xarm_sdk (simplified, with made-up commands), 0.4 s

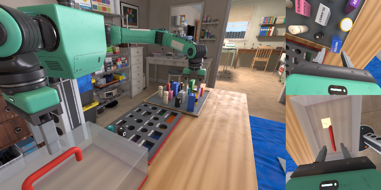R 364 -461 409, 0 1 -100, -97 25 0, 46. L 662 162 329, 0 -1 -100, 100 -7 0, 54. Camera 627 -613 608, -29 88 -39, 95 31 -1
right.set_servo_cartesian([364.5, -460.6, 409.0, -179.9, 0.4, -104.3])
right.set_gripper_position(356)
left.set_servo_cartesian([662.2, 161.7, 328.5, 180.0, 0.5, 86.1])
left.set_gripper_position(419)

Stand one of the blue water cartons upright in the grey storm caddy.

right.set_servo_cartesian([364.5, -460.8, 408.8, -179.9, 0.3, -104.3])
left.set_servo_cartesian([671.2, 173.5, 321.0, 180.0, 0.4, 86.6])
